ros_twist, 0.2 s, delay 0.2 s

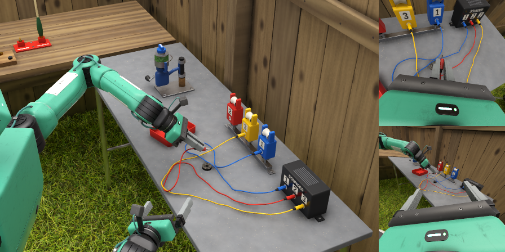R 536 -37 210, 30 95 -7, 89 -26 37, 110. L 609 351 110, 77 -3 -64, -3 -100 1, 10. Base. Camera 634 -1029 1153, -3 82 -57, 100 4 0

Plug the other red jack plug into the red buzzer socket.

right_twist: {linear: {x: 0.000, y: 0.000, z: 0.000}, angular: {x: 0.00, y: 0.00, z: 0.00}}
right_gripper: {position: 0.110}
left_twist: {linear: {x: -0.038, y: 0.250, z: 0.006}, angular: {x: -0.02, y: 0.00, z: 0.58}}
left_gripper: {position: 0.000}
cmd_vel: {linear: {x: 0.000, y: 0.000}, angular: {z: 0.00}}
